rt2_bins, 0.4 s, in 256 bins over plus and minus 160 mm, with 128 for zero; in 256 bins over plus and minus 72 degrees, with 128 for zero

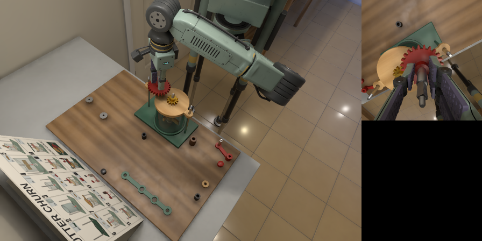R 535 -145 219, 0 0 -100, -74 -67 0, 23. Base. Camera 1025 50 807, -54 -11 -84, -36 93 11

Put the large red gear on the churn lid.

0 125 130 124 128 128 127 226 128 128 128
